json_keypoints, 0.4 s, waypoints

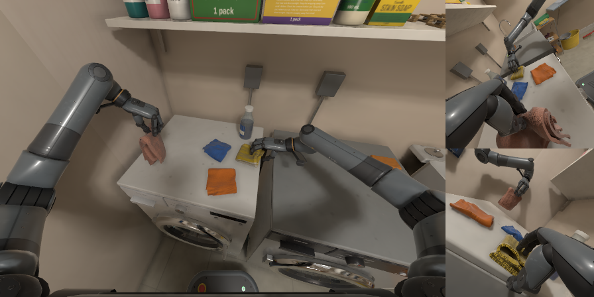R 607 -175 876, 15 42 -89, 30 84 45, 55, tips 17 11 124, 27 82 125, 6 83 124, -16 83 121. L 581 270 1042, -1 0 -100, -12 99 0, 5, tips 12 -30 124, 24 -50 125, 6 -54 127, -13 -48 122. Base. Head 0 46. Camera 131 0 1415, 70 0 -72, 0 -100 0
{"right": {"points": [588.6, -225.7, 982.8, 595.7, -206.2, 858.8, 618.3, -143.3, 892.6], "thumb": [16.8, 11.2, 123.6], "index": [26.8, 82.5, 124.6], "middle": [5.6, 82.7, 124.4], "ring": [-15.8, 83.0, 120.9]}, "left": {"points": [581.8, 270.5, 1161.5, 579.6, 283.0, 1041.5, 582.7, 257.8, 1041.5], "thumb": [11.5, -30.3, 124.0], "index": [23.7, -50.3, 124.9], "middle": [5.6, -54.0, 127.3], "ring": [-12.7, -48.3, 121.5]}, "base": [0.0, 0.0, 0.000], "head": [-0.001, 0.801]}

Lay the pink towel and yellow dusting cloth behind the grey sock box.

{"right": {"points": [588.7, -225.7, 977.0, 595.9, -206.6, 853.0, 618.5, -143.6, 886.6], "thumb": [16.9, 11.8, 123.6], "index": [26.6, 82.7, 124.7], "middle": [5.6, 82.9, 124.5], "ring": [-15.7, 83.2, 120.9]}, "left": {"points": [581.9, 270.7, 1161.5, 579.9, 280.7, 1041.5, 582.4, 260.3, 1041.6], "thumb": [19.0, -60.6, 113.3], "index": [22.8, -34.3, 118.2], "middle": [5.6, -41.4, 120.4], "ring": [-13.1, -47.0, 120.9]}}
